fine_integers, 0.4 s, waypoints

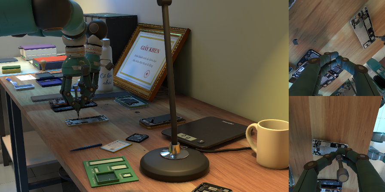R 515 -91 70, 0 0 -100, -99 -11 0, 3, tips 0 -9 145, 12 9 146, -12 13 146. L 580 46 55, -29 -12 -95, -70 -65 29, 0, tips 0 6 145, 12 -4 146, -12 -3 146. Base. Camera 172 -1256 391, 43 87 -25, 90 -45 -2
51482,-9101,7033,-23386,20966,3,348,0,-937,14502,1151,914,14594,-1152,1329,14554,58044,4560,5457,26503,-11748,-3187,0,0,567,14510,1151,-393,14625,-1152,-317,14632,0,0,0

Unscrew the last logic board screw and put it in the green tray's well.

51091,-9119,7034,-12863,28639,-23,0,0,1163,13402,1151,-186,14094,-1152,-971,13454,58031,4557,5455,26502,-11750,-3187,0,0,388,14444,1151,-241,14542,-1151,-162,14586,22,2,0
